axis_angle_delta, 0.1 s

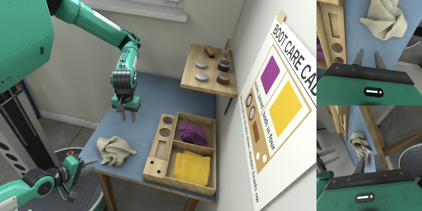R 365 -106 35, 37 75 -54, -22 -49 -84, 28. L 448 95 125, 7 0 -100, -100 -1 -7, 34. Base. Camera 671 -447 731, -13 74 -66, 97 23 7

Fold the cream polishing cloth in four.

right position: 0.3 0.3 0.5; rotation: -0.95 0.24 0.20 6.4
left position: -0.1 0.2 0.0; rotation: -0.92 0.39 -0.06 0.1
base: 0.0 0.0 0.0
